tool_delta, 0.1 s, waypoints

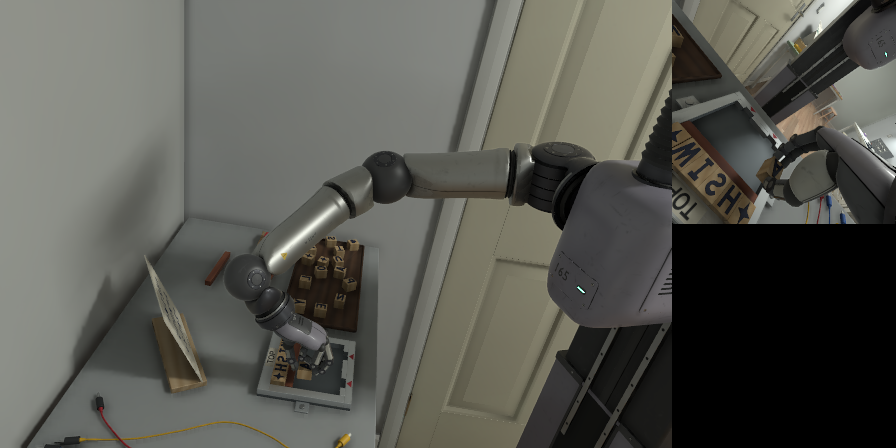R 39 638 662, 6 100 0, 100 -6 -7, 21, tips 12 22 104, 20 55 105, 5 55 105, -8 36 47. Base. Camera 1495, 7 48 88, 99 -14 0

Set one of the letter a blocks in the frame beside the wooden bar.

R499501506501499501485t500508498i499496499m501497498r500500500 B500500500
